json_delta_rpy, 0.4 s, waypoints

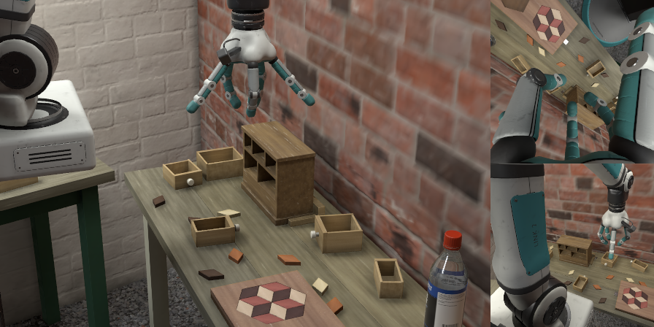R 458 -91 1097, 0 0 -100, 14 99 0, 41, tips 0 -29 146, 111 -36 131, 17 23 147, -17 23 147, -111 -36 131. Base. Camera 19 -1410 1579, 29 87 -40, 95 -31 0

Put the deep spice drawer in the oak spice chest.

{"arm": {"position": {"x": 0.4, "y": 0.2, "z": -79.9}, "grip": 0.27, "thumb": {"thumb_x": 0.0, "thumb_y": 0.1, "thumb_z": 0.0}, "index": {"index_x": 2.1, "index_y": -0.9, "index_z": -2.2}, "middle": {"middle_x": 0.4, "middle_y": 0.4, "middle_z": 0.2}, "ring": {"ring_x": -0.4, "ring_y": 0.4, "ring_z": 0.2}, "little": {"little_x": -2.1, "little_y": -0.9, "little_z": -2.2}}}
